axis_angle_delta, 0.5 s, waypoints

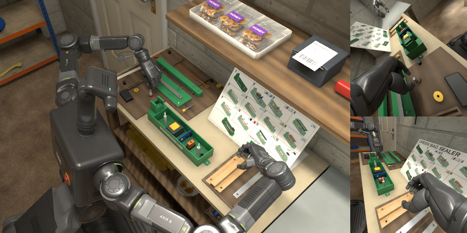R 522 -302 951, -28 43 -86, 64 75 17, 35, tips 15 22 124, 21 72 125, 4 72 125, -12 73 122, -28 74 109. L 448 278 867, 0 1 -100, -17 98 0, 12, tips 15 -27 124, 15 -67 126, 6 -43 74, -10 -40 66, -21 -39 60. Base. Camera -15 -746 2000, 32 55 -77, 86 -51 0

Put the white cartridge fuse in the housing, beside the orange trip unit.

right position: 0.0 0.0 0.0; gripper: 3.5; thumb: 0.0 0.0 0.0; index: 0.0 0.0 0.0; middle: 0.0 0.0 0.0; ring: 0.0 0.0 0.0
left position: -0.1 -0.2 -2.7; rotation: -0.81 0.59 -0.04 0.5; gripper: 1.2; thumb: 0.0 0.0 0.0; index: 0.0 0.0 -0.1; middle: 0.0 0.0 0.0; ring: 0.0 0.0 0.0; little: 0.0 0.0 0.0
base: 0.0 0.0 0.0
